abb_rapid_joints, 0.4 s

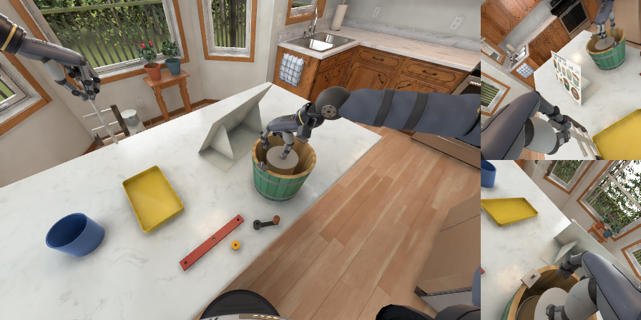R joints 106 49 -111 107 93 -41 5, 542 -133 259, 2 1 -100, 62 78 2, 51, tips 15 14 124, 24 79 125, 6 80 125, -10 41 62, -22 40 57. L joints 97 57 -67 64 107 -90 -41, 595 391 428, 0 0 -100, -60 80 0, 1, tips 16 -37 124, 24 -51 126, 7 -56 125, -10 -43 56, -22 -42 51. Torso joints 875. Base. Head -2 48. Camera 129 -3 664, 67 -2 -74, -4 -100 0
T_ROB_R: MoveAbsJ [105.6,49.4,-110.7,106.7,93.4,-40.8,5.1], vmax, fine, tool0;
T_ROB_R: g_MoveTo 51.0;
T_ROB_R: Set_thumb [14.9,13.6,124.4];
T_ROB_R: Set_index [23.9,79.1,125.4];
T_ROB_R: Set_middle [6.2,80.0,125.2];
T_ROB_R: Set_ring [-10.0,40.5,61.6];
T_ROB_R: Set_little [-21.5,39.6,57.3];
T_ROB_L: MoveAbsJ [96.8,56.5,-67.4,63.6,106.5,-89.9,-41.0], vmax, fine, tool0;
T_ROB_L: g_MoveTo 1.0;
T_ROB_L: Set_thumb [16.0,-37.2,124.1];
T_ROB_L: Set_index [24.3,-50.6,125.7];
T_ROB_L: Set_middle [6.8,-55.7,125.2];
T_ROB_L: Set_ring [-10.3,-42.9,56.0];
T_ROB_L: Set_little [-22.1,-42.0,50.5];
Set_torso [874.5];
Set_base [0.0,0.0,0.0];
Set_head [-2.1,48.0];

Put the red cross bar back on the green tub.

T_ROB_R: MoveAbsJ [103.4,42.8,-112.4,119.7,66.9,-42.3,41.6], vmax, fine, tool0;
T_ROB_R: g_MoveTo 51.1;
T_ROB_R: Set_thumb [15.1,14.0,124.4];
T_ROB_R: Set_middle [6.1,80.3,125.1];
T_ROB_R: Set_ring [-10.0,40.4,64.4];
T_ROB_R: Set_little [-21.0,39.1,59.2];
T_ROB_L: MoveAbsJ [96.8,56.6,-67.4,63.7,106.5,-89.8,-40.9], vmax, fine, tool0;
T_ROB_L: g_MoveTo 0.0;
T_ROB_L: Set_thumb [15.5,-51.1,119.1];
T_ROB_L: Set_index [23.1,-47.4,124.6];
T_ROB_L: Set_middle [5.6,-44.1,118.7];
T_ROB_L: Set_ring [-10.7,-42.4,55.8];
T_ROB_L: Set_little [-21.7,-42.1,50.4];
